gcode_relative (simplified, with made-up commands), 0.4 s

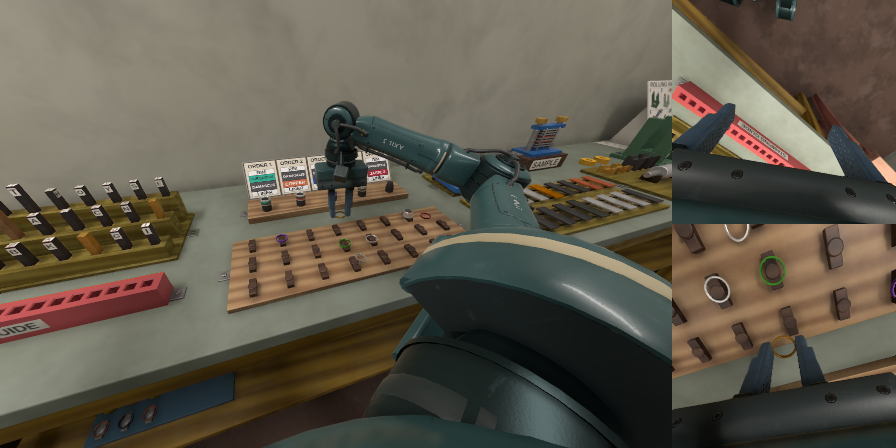R 401 -421 40, 0 0 -100, 58 81 1, 27. L 427 196 207, 0 0 -100, 0 100 0, 110. Base. Head -48 35. Camera 89 -65 333, 55 -60 -57, -74 -67 0

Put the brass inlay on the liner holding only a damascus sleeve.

T1 G91 G1 X28.0 Y-81.6 Z22.9 A0.0 B0.0 C0.0 S25.2
